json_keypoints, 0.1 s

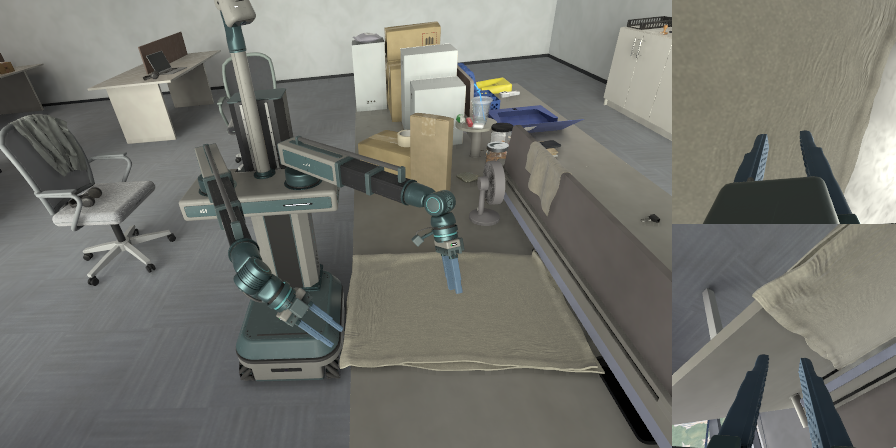R 773 317 118, 11 69 -71, -70 56 44, 31. L 576 642 74, 42 13 -90, 86 27 44, 32. Camera 1442 432 848, -84 -10 -53, -5 99 -10
{"right": {"points": [759.0, 233.7, 203.7, 790.5, 302.5, 107.1, 754.6, 331.3, 129.4]}, "left": {"points": [525.4, 626.6, 181.7, 598.5, 648.9, 85.5, 553.7, 634.7, 62.4]}}

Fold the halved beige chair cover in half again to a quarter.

{"right": {"points": [759.8, 241.3, 201.5, 792.5, 307.6, 103.2, 751.2, 336.2, 123.7]}, "left": {"points": [496.1, 600.6, 178.5, 564.0, 611.3, 76.8, 517.3, 597.8, 57.6]}}
